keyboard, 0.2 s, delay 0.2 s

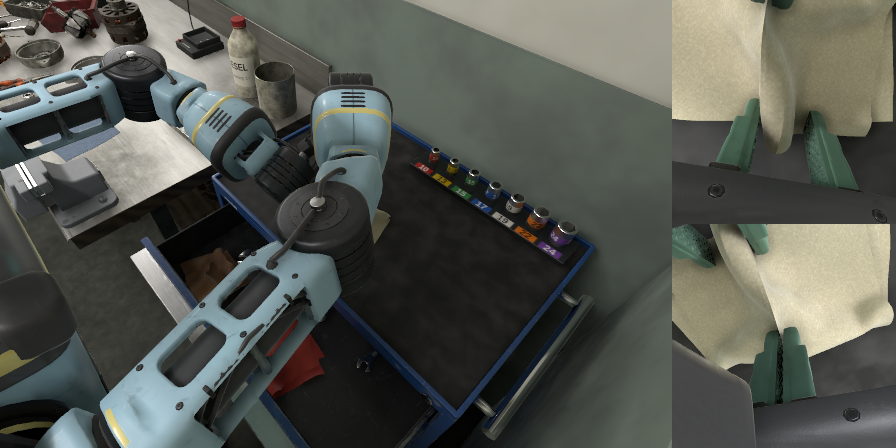R 27 559 551, 0 100 0, -68 0 73, 2. L -10 602 482, 30 91 28, 68 0 -73, 34. Base. Camera 761, 1 78 63, 100 -1 0

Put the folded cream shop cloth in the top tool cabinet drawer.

R> x2 L> f2 q2
